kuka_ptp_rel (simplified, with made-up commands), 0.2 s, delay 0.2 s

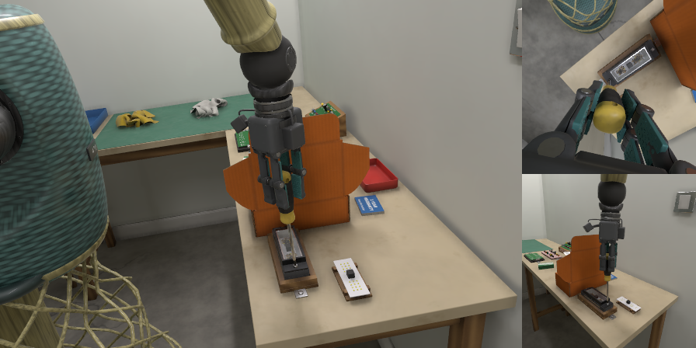R joints 150 20 20 131 -51 -36 108, 553 -172 211, 1 0 -100, 81 58 1, 31. Torso joints 658. Camera 456 -809 549, 9 90 -42, 98 -15 -12

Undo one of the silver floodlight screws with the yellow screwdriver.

PTP_REL {A1 -1.20, A2 2.73, A3 2.11, A4 0.03, A5 -3.00, A6 -2.54, A7 -13.64}
GRIP(21.5)
